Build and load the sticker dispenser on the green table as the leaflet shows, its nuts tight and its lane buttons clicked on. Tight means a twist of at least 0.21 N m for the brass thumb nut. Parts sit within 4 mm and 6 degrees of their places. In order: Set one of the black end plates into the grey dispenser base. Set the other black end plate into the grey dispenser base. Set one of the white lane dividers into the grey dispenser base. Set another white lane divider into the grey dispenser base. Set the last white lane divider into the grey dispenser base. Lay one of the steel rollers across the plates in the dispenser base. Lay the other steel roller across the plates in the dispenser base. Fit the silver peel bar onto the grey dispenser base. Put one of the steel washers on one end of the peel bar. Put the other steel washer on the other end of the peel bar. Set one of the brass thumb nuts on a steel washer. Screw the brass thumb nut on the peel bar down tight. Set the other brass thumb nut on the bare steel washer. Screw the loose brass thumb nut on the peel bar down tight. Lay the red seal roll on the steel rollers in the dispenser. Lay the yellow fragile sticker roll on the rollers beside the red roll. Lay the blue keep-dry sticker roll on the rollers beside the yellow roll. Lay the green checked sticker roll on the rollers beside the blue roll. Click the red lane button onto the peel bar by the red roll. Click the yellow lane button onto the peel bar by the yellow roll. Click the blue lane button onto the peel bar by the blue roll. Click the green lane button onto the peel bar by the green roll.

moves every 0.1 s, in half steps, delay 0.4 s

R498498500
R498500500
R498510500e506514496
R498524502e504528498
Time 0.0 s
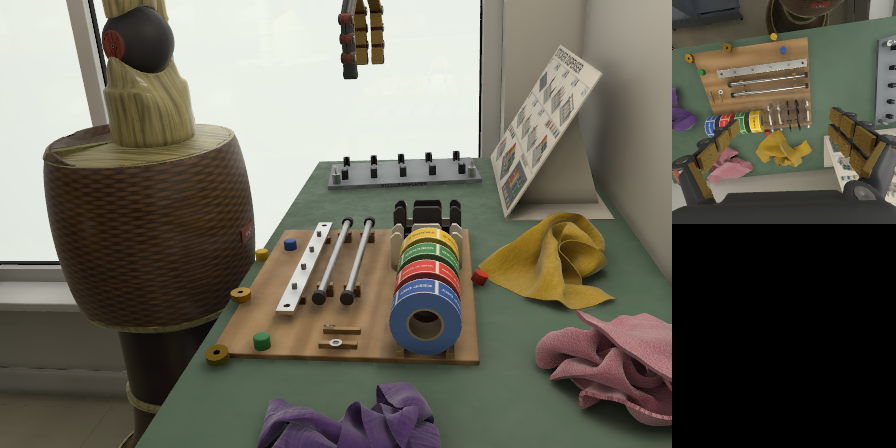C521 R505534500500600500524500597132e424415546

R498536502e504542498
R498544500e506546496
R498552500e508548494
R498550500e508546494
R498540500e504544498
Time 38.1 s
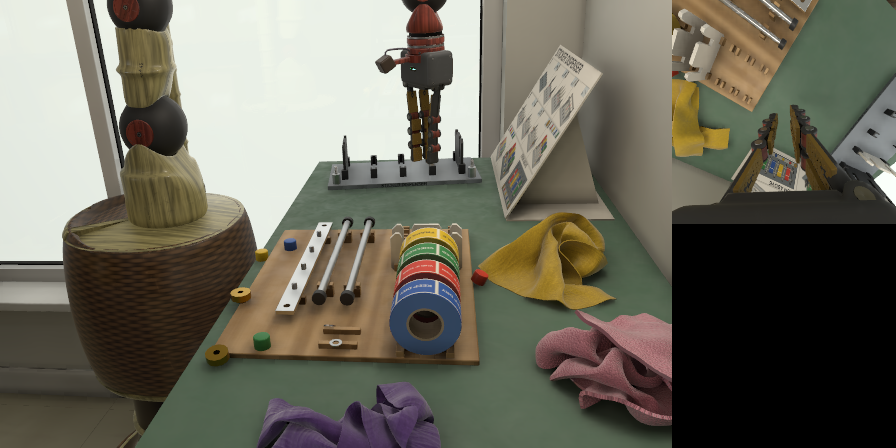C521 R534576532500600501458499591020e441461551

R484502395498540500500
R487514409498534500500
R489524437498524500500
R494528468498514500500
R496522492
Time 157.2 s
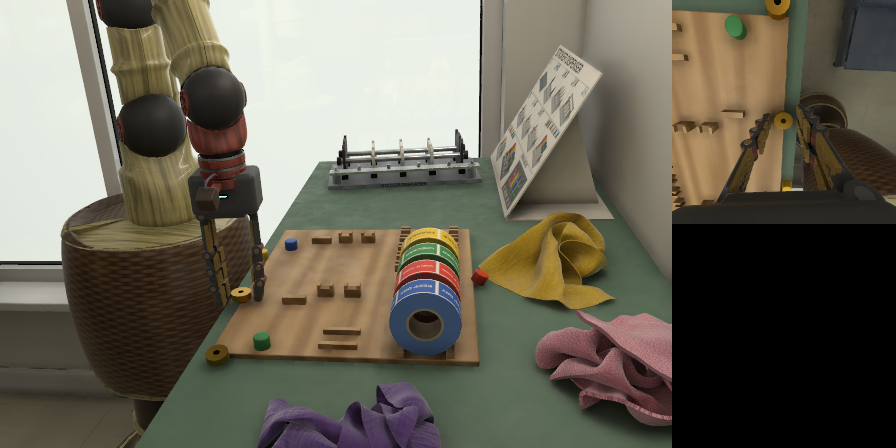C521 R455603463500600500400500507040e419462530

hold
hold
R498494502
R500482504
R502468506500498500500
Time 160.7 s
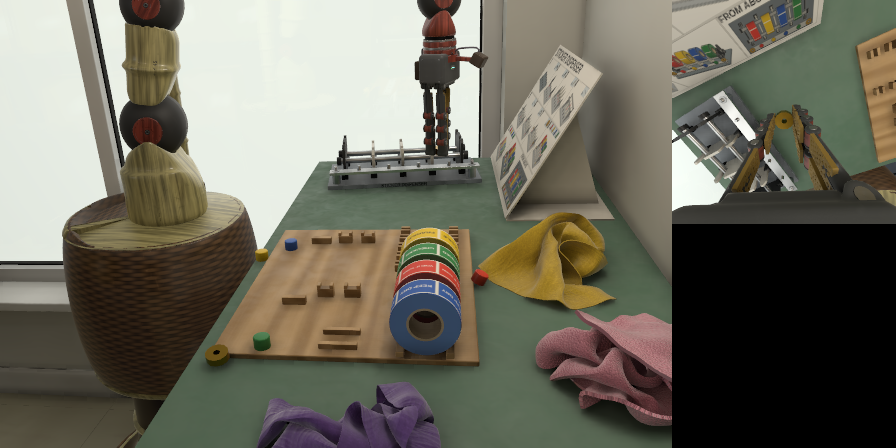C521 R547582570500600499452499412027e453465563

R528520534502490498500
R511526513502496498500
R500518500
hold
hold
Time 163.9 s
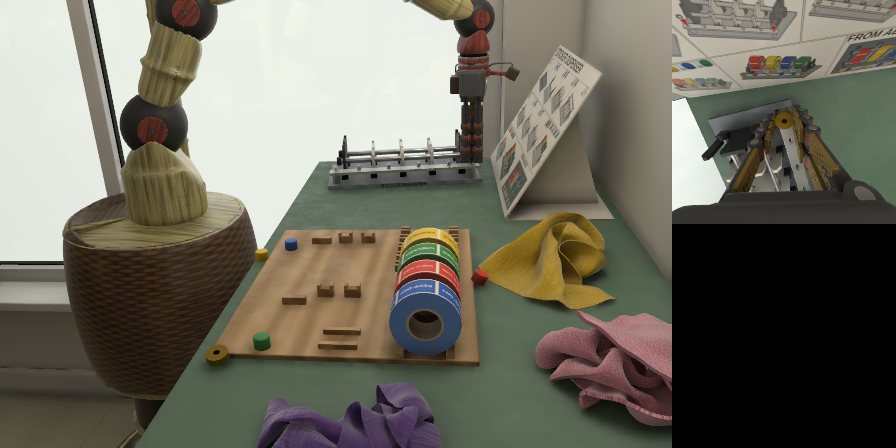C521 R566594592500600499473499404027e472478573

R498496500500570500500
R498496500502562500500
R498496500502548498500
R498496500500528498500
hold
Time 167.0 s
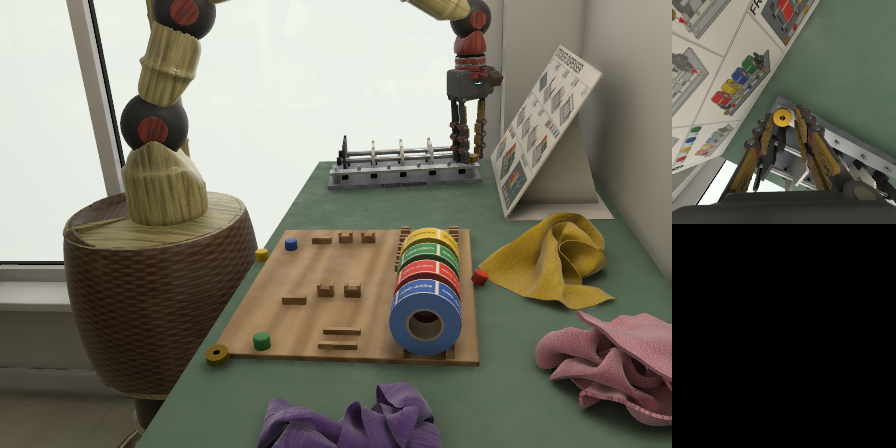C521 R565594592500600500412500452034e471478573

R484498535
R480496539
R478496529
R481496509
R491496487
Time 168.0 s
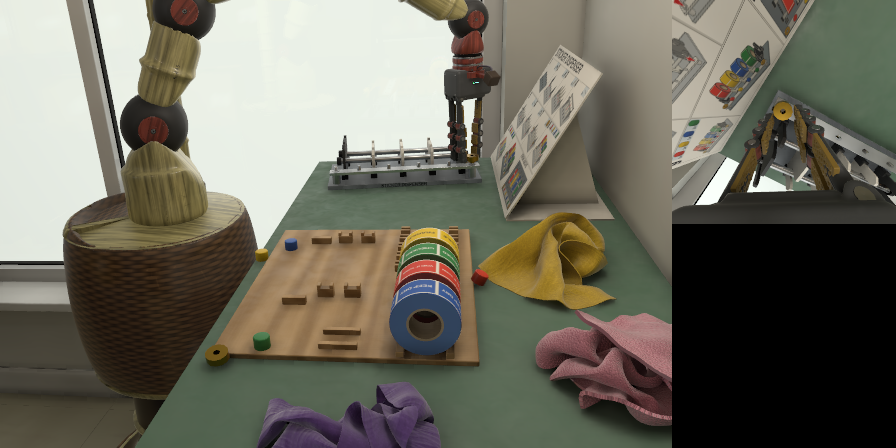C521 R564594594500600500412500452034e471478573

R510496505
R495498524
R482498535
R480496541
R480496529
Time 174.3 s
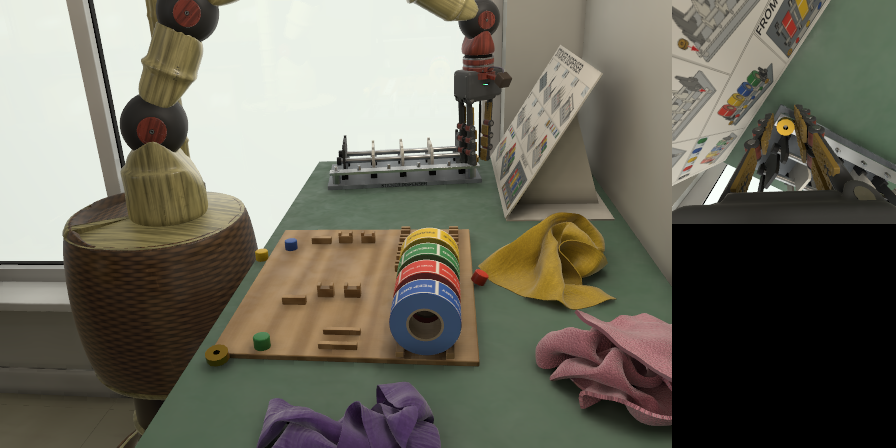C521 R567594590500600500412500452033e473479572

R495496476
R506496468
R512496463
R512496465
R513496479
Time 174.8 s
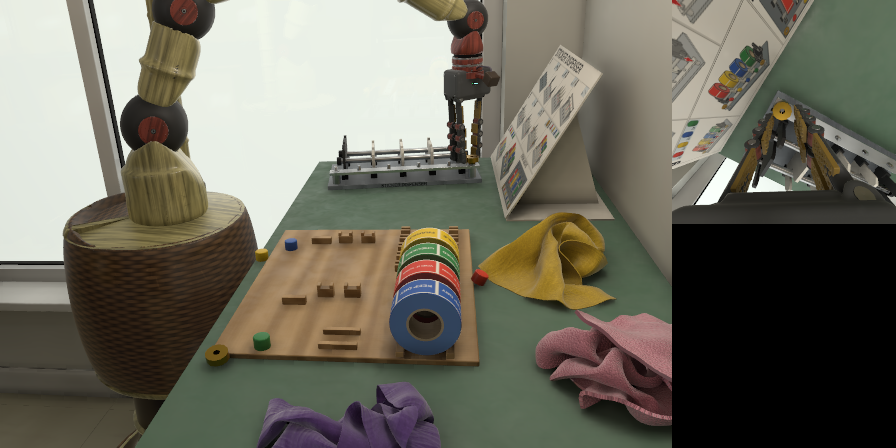C521 R563594595500600500412500452033e470478574

R512496495
R503496514
R488498529
R480498537
R478498535
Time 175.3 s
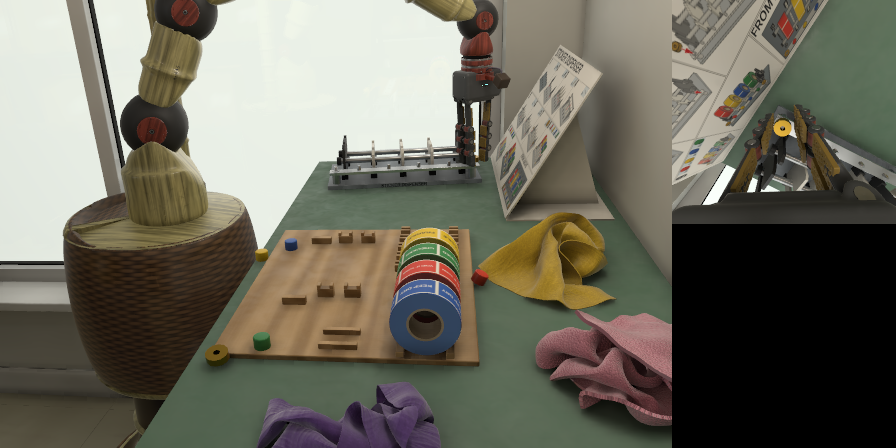C521 R567594588500600500412500452033e473479571

R479498517
R484496495
R495494478
R506496468
R512496463
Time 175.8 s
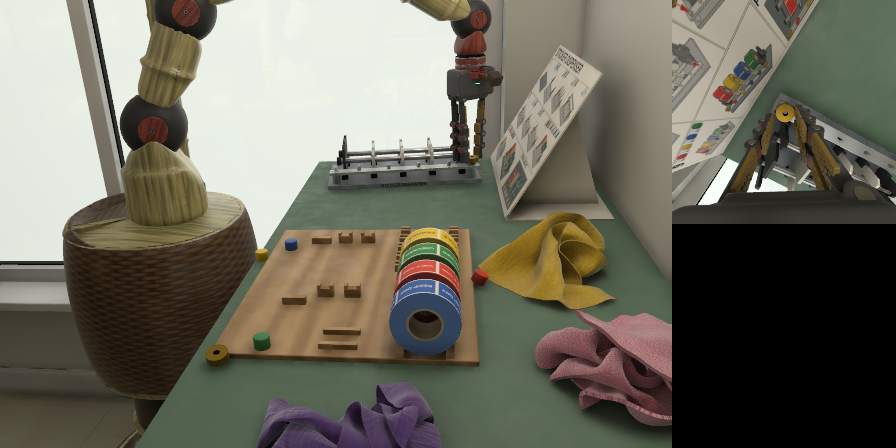C521 R564594595500600499412500452033e472478574

R514496465
R513496477
R512496493
R503496516
R488498531
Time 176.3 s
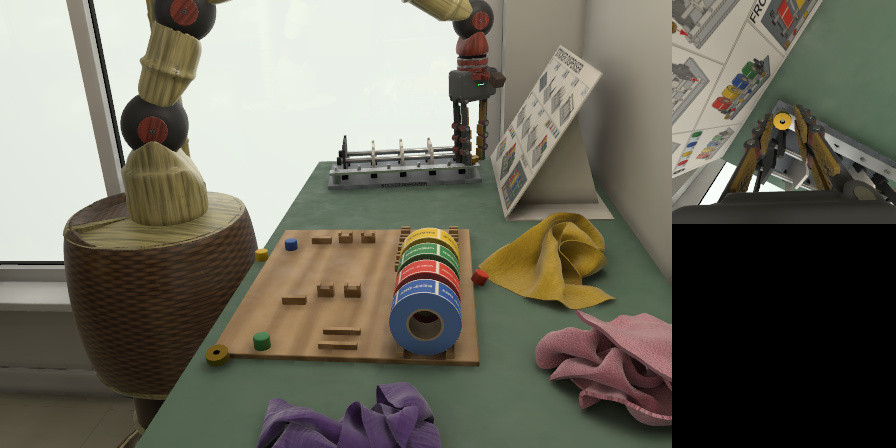C521 R566594590500600500412500452034e471478572

R480498537
R478496535
R479498517
R484496497
R495496478
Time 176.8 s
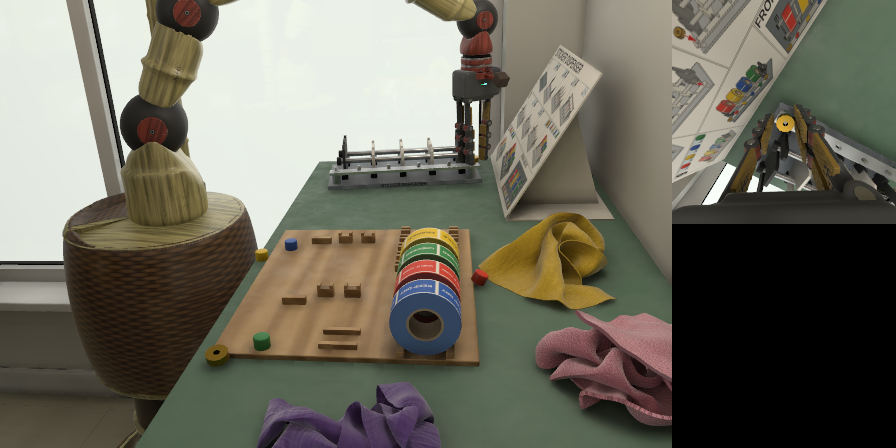C521 R566594592500600499412499452034e473479573

R506494468
R512496465
R514496465
R513498477
R512498495
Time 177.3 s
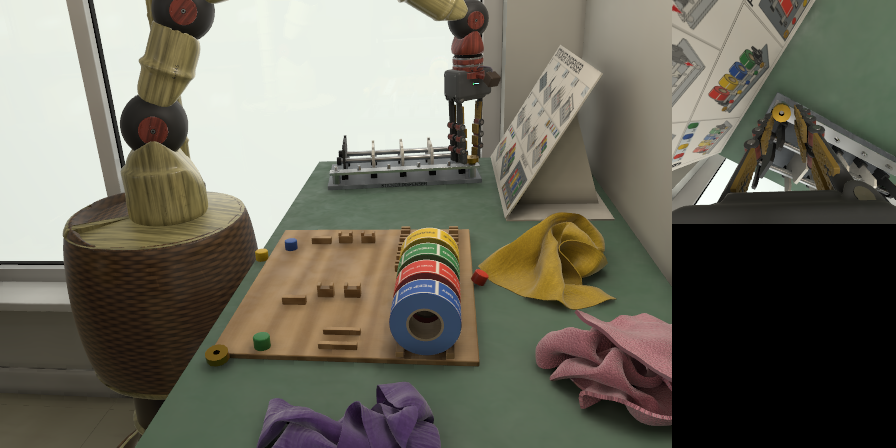C521 R564594593500600500412500452034e471478573

R503496516
R488498531
R480496537
R478496535
R479496517
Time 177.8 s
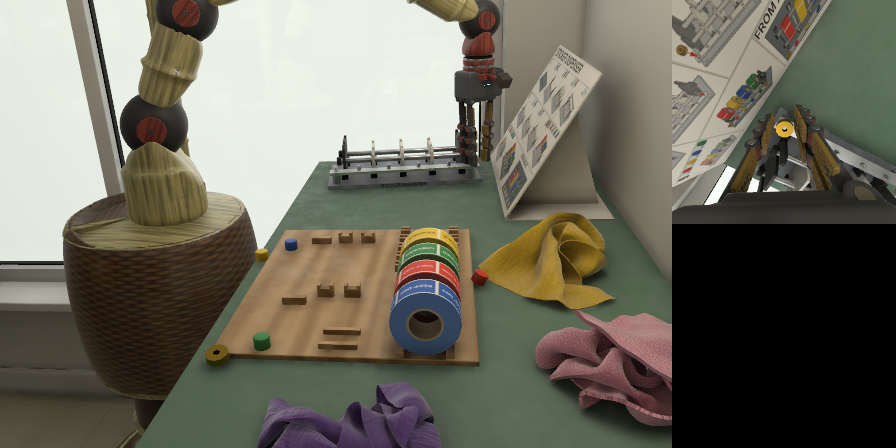C521 R568594589500600500412500452033e473479571

R484496497
R495494478
R506496468
R512498463
R514498465
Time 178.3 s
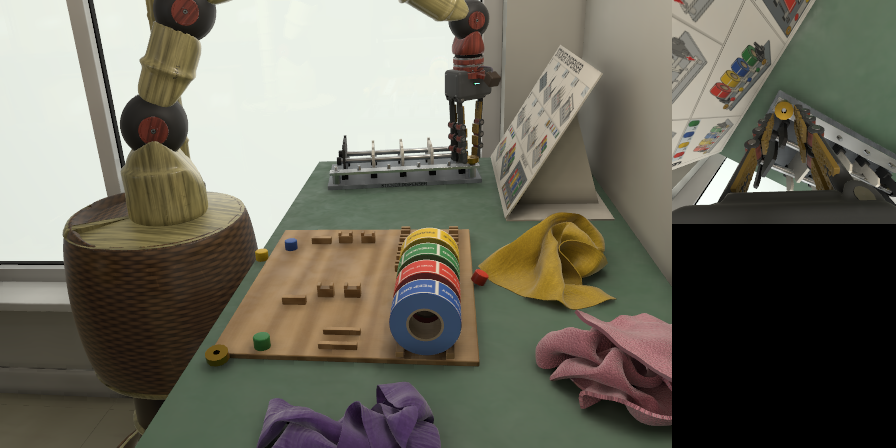C521 R563595595500600499412500452033e471478574

R515498477
R514496493
R503496514
R488498531
R478496537
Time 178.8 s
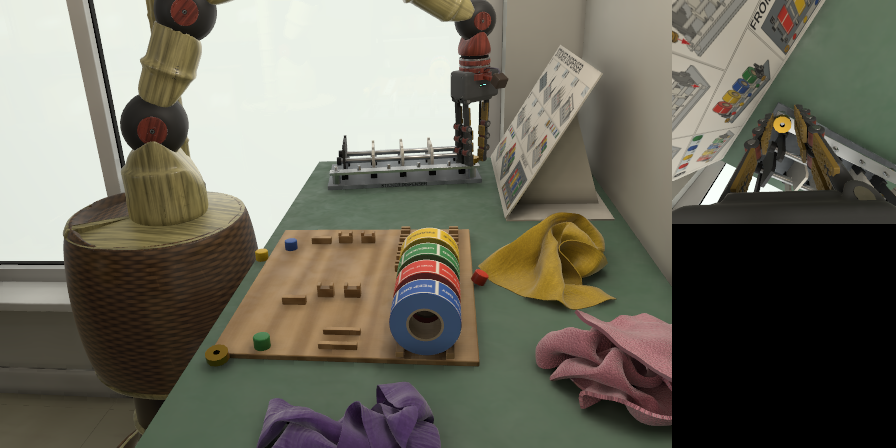C521 R566594589500600500412500452033e472478572

R476496537
R479496519
R484498495
R495496476
R506496468
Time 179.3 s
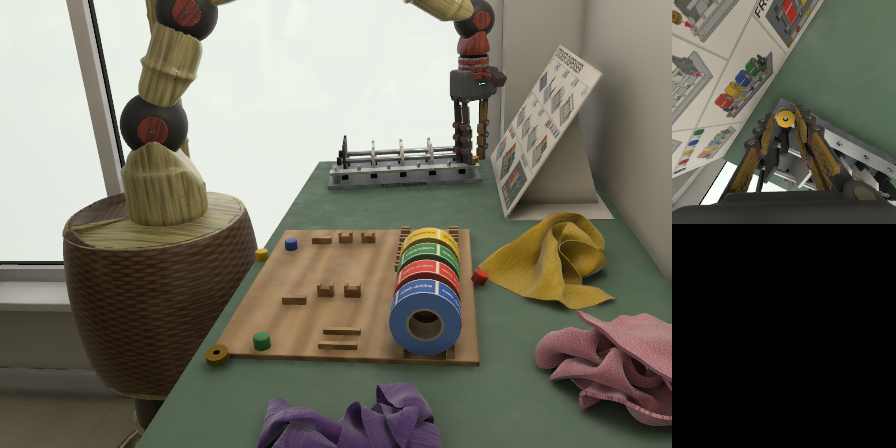C521 R565594595500600499412500452033e472478574

R512496463
R512498467
R505498488
R495496512498494500500
R491496520498462500500
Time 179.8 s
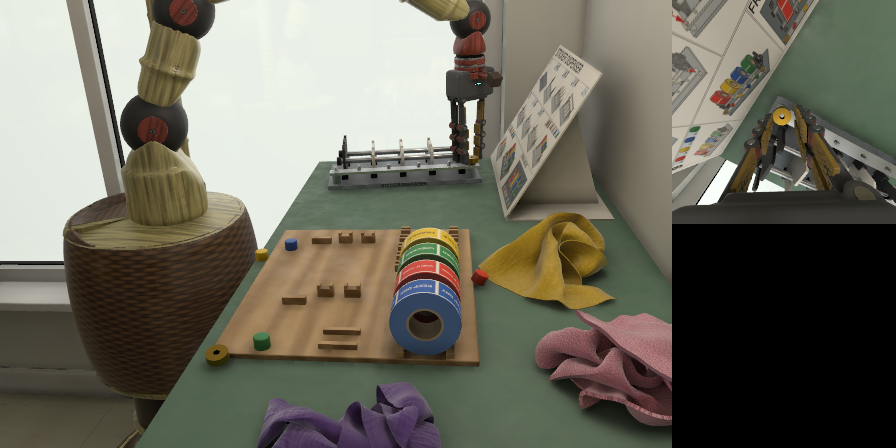C521 R565594591500600500412500452034e471478572

R495496510500432500500
R498496500500446500500
R500496498500478500500
hold
hold
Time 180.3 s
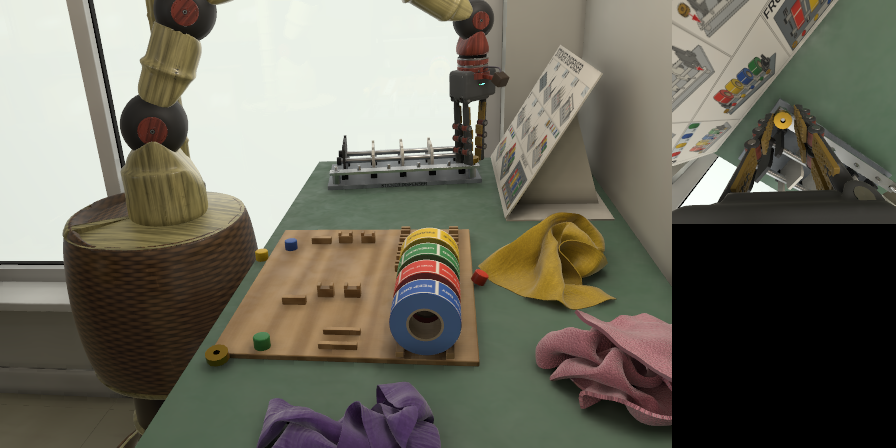C521 R565595592500600500427500432033e472478573

R496496498
hold
R498496498500500498467
hold
hold
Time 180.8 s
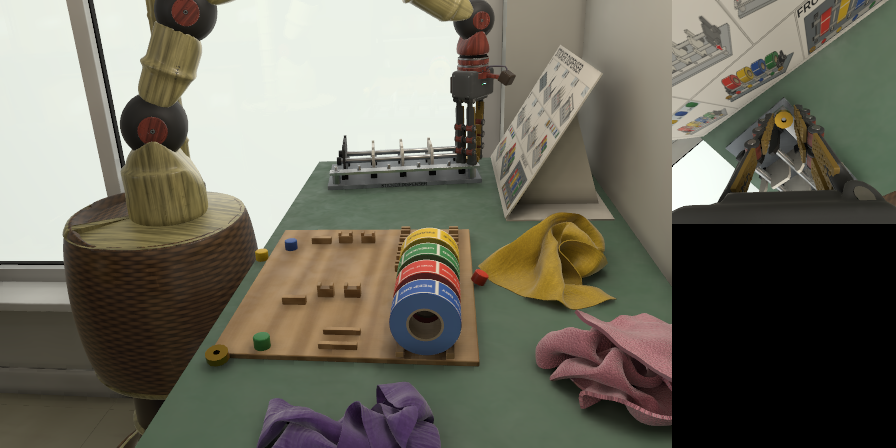C521 R565594592500600499434499425033e472478573

hold
hold
hold
hold
hold
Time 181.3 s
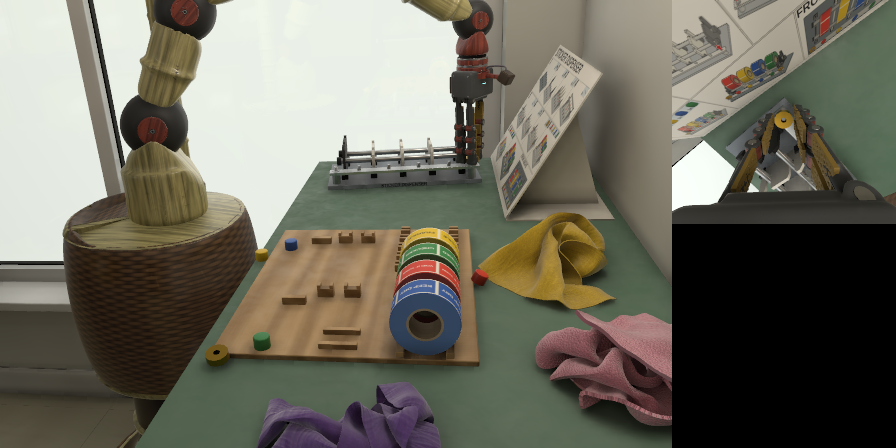C521 R565594592501600499434500425030e472478573

R496496496500516500500
R496496496500542500500
R496496496500564500500
R496496498500572500500
R494496498500566502500
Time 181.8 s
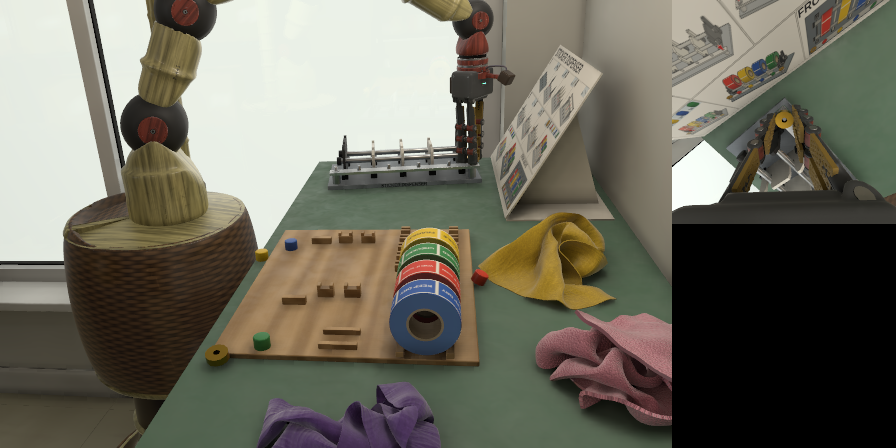C521 R566595592501600500433500426027e472478573

R496496500500556502500
R496496500500542500500
R496496500500530500500
R496496500500520500500
R496496500502512500500
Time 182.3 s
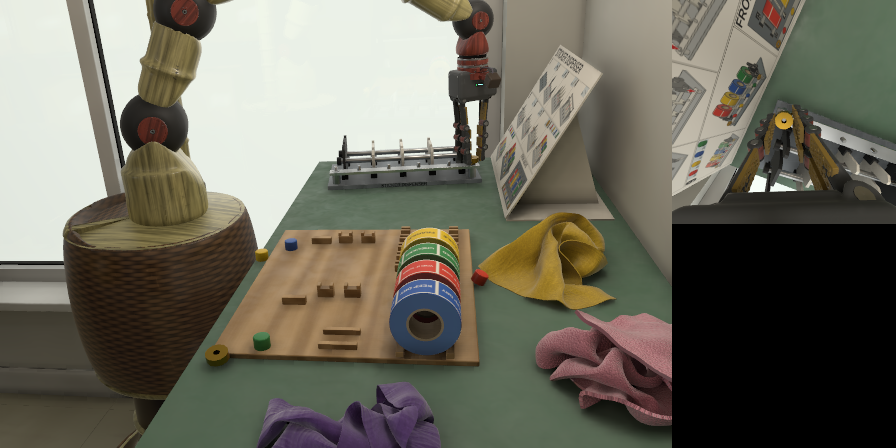C521 R565594592500600500405500469027e472478573

R496496500502508500500
hold
hold
R498496500500504500510
R498496500500504500506
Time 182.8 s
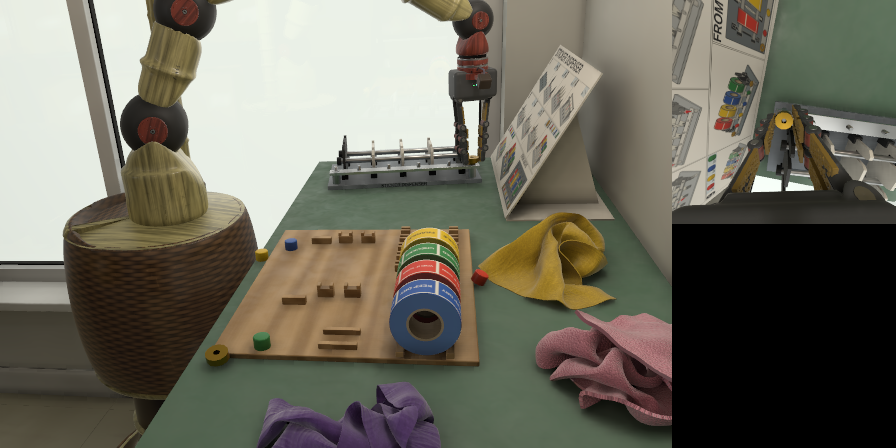C521 R565594591501600500401500486027e472478573

hold
hold
hold
hold
hold
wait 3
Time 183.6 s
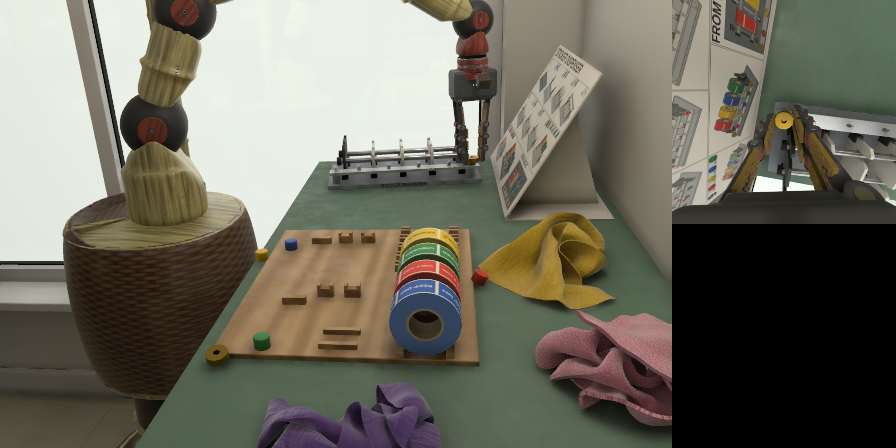C521 R565594592500600499401500488027e472478573

hold
R496482500500500500507
R494466498
R491448487
R479446473502504500500
R463460448502508500500
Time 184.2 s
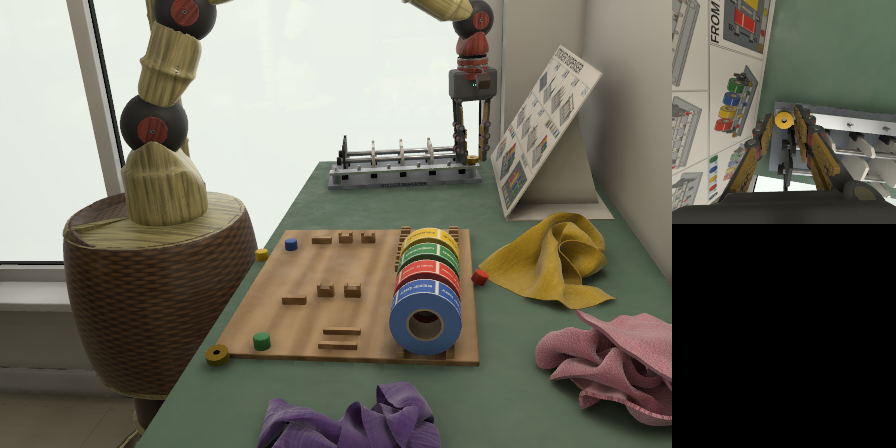C521 R565594592500600500401500489033e472478573

R446482423504510502500
R437498408504512502500
R435500404504512502500
R433500404502512502500
R433498404502512502500
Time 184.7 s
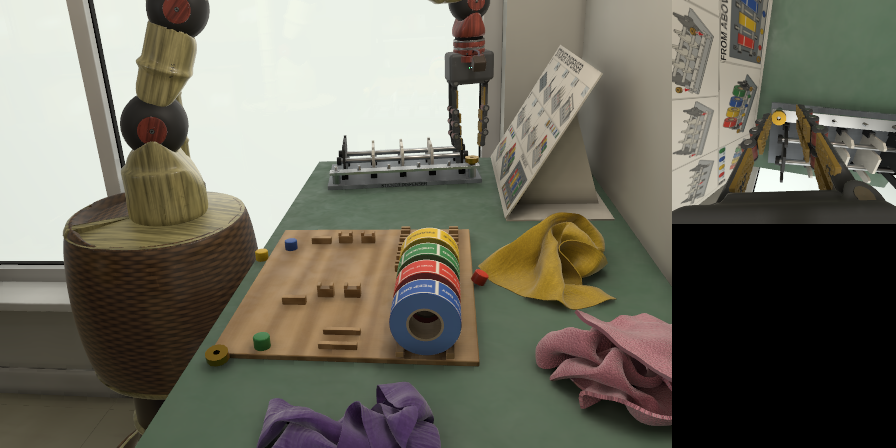C521 R560584584501600501400501492040e463471567

R433500404502514502500
R433500404502514502500
R435500404502512502500
R435500404504512502500
R433502402502512502500
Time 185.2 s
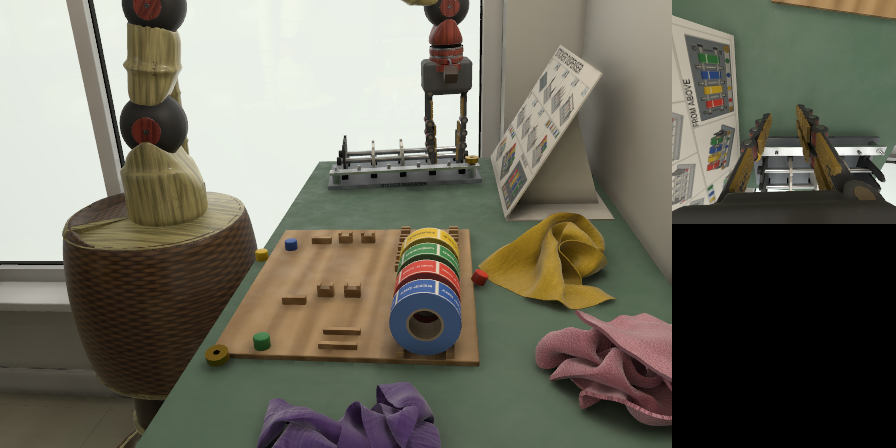C521 R545585562500600504400500502040e452465559

R433500402502512500500
R435500404502512500500
R435500404502514502500
R435500404502514504500
R435500404502512502500
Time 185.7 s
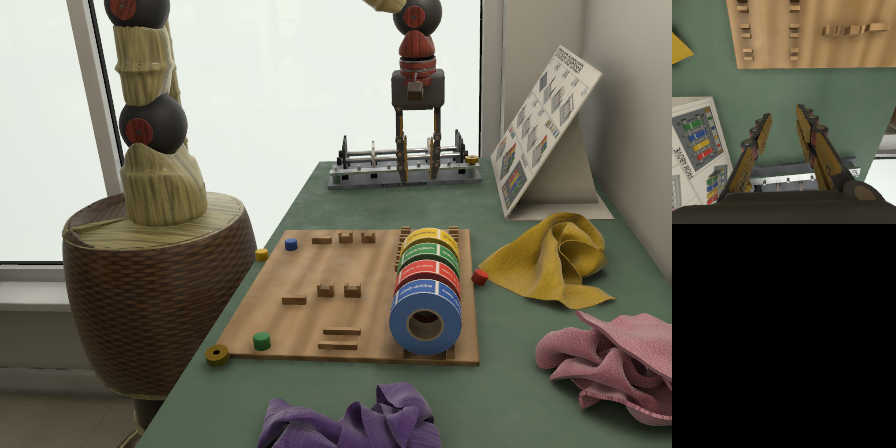C521 R527586535500600508401499515040e439461549

R433500404502512502500
R433500404502512502500
R435500404502512502500
R435500402502512502500
R435500402502514502500
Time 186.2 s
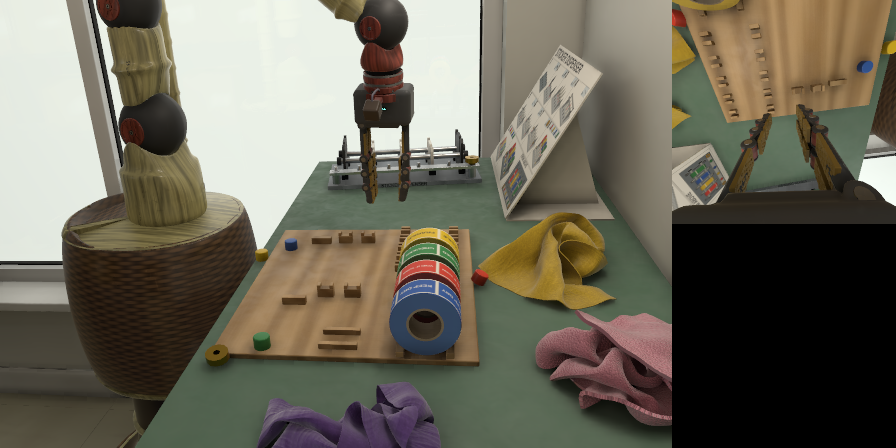C521 R511586510501599511403498526040e432460543

R435500404502514502500
R435502406502512502500
R435500404502512502500
R435500404502512504500
R437500404500512504500
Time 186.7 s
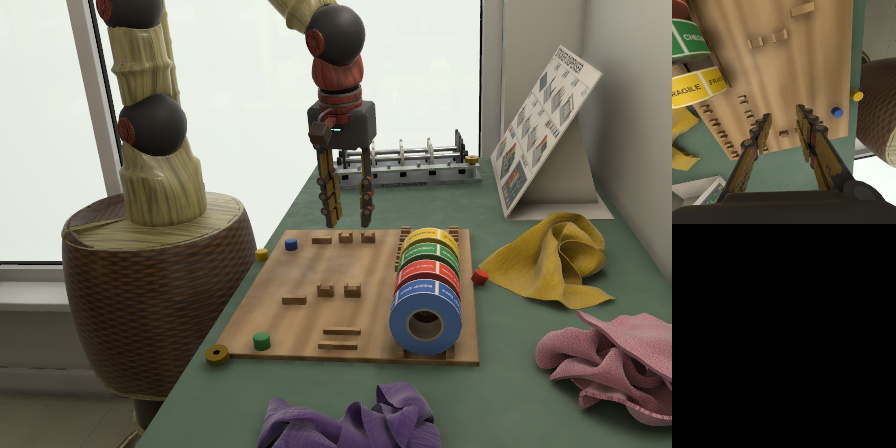C521 R494587485502599515407496537040e428461534

R437500404500512502500
R435500404502512502500
R435500404502514502500
R435500404502514502500
R437500406502512502500
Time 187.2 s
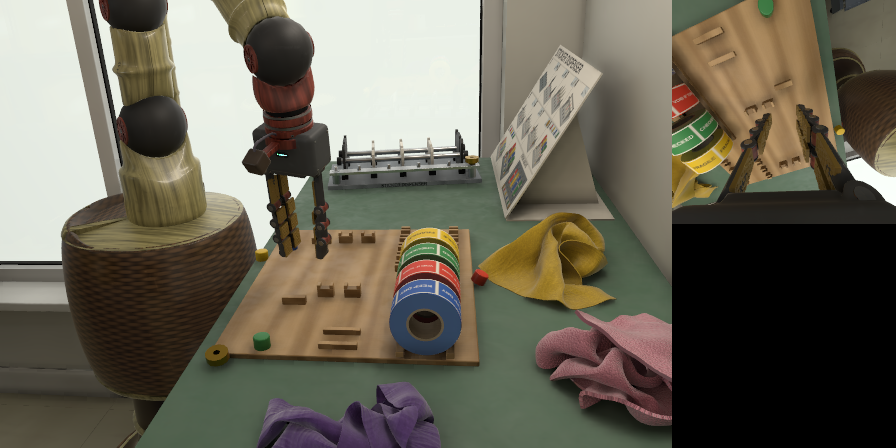C521 R479588463502598518412493546040e427463524

R439502409502512502500
R444510419500510502500
R453520435500508502500
R472526462500506502500
R489526483
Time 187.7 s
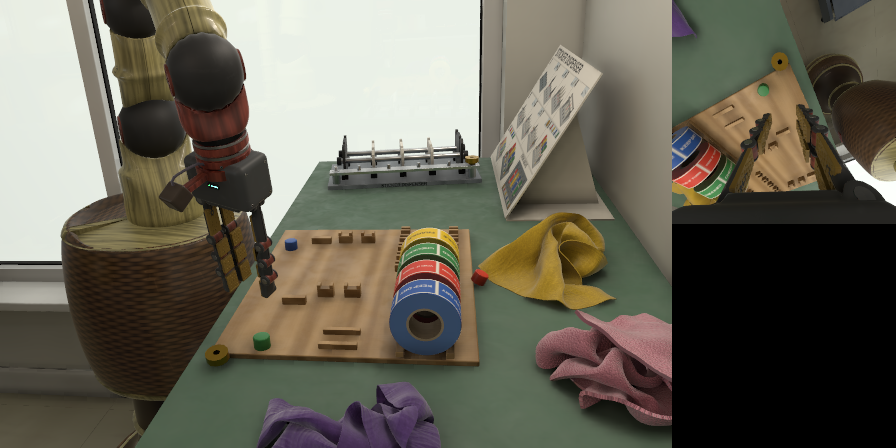C521 R460589436504598521418491557040e423470505

R498516498
R500504502
hold
hold
hold
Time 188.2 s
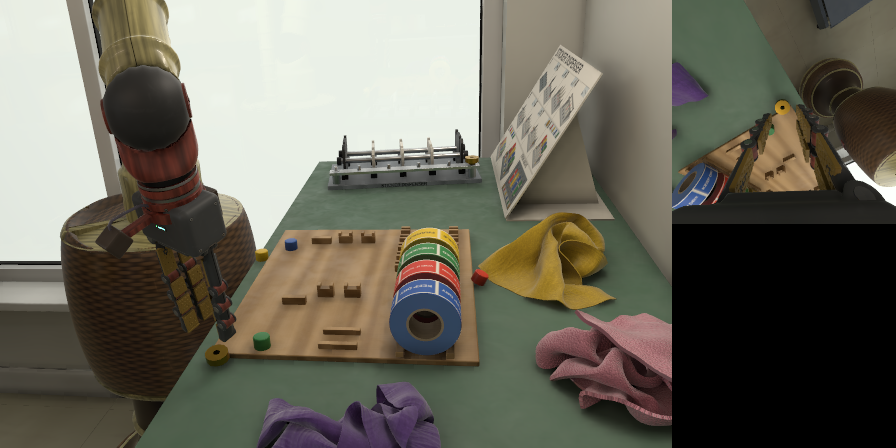C521 R452595423504597522422489561040e422475496

hold
R500496504
R502496506
hold
hold
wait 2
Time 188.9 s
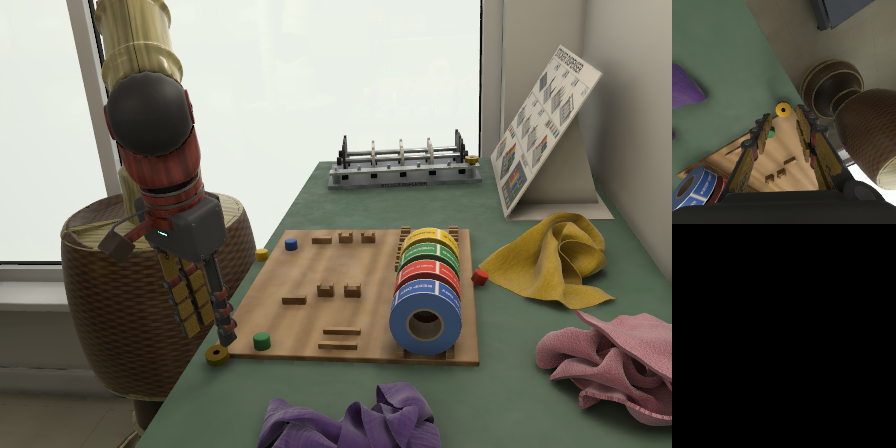C521 R453595423504598522422489561040e422475496

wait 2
R498502504498496500500
R498510504496494500500
R496526504494490500500
R496538506494488502500
R496538506496490502500
R498524502
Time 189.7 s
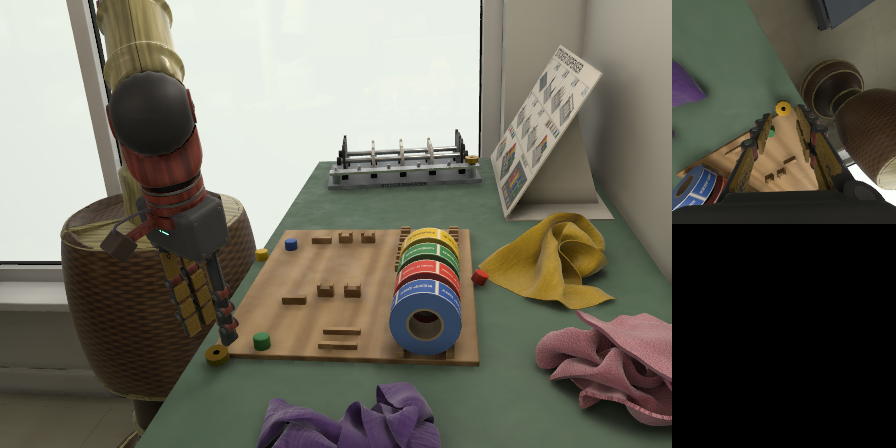C521 R453596424503598521421490560040e423475497

R498510502
hold
hold
hold
R500496502498500500460
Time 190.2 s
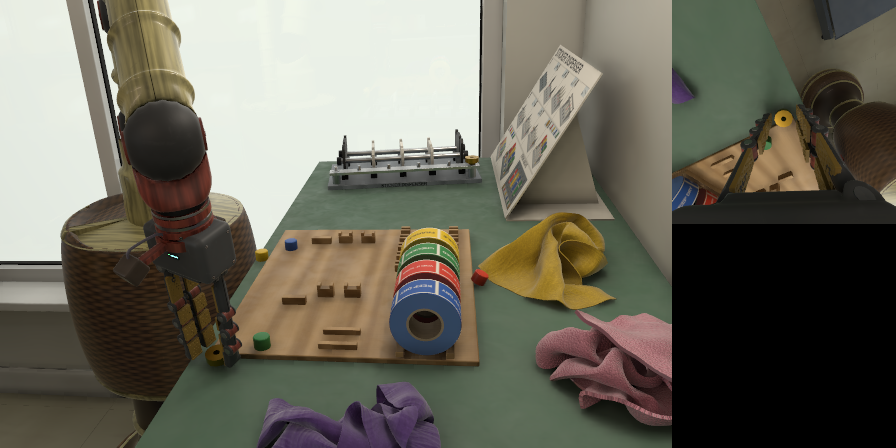C521 R452605424501598518417491555040e424478495

hold
hold
hold
hold
hold
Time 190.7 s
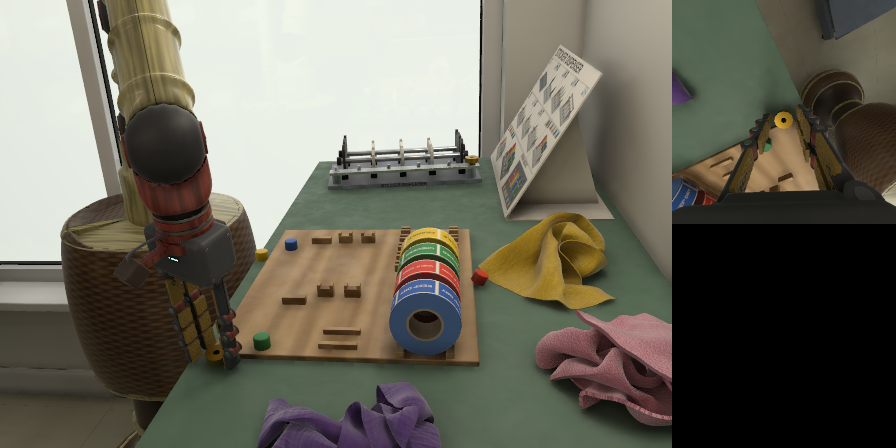C521 R452605424501598517417491555040e424477496

hold
hold
R498490502
R498476502
R501460514500498500500
